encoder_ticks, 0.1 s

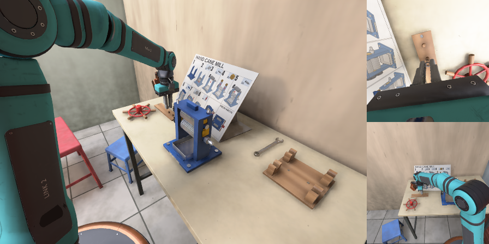R joints -14 10 104 0 66 -55, 712 166 51, 0 0 -100, -94 35 0, 12. Camera 134 -351 448, 68 50 -54, 58 -81 -1
1885,2162,3229,2046,2796,1419,12

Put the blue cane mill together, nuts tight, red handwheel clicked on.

1889,2155,3231,2045,2802,1393,0
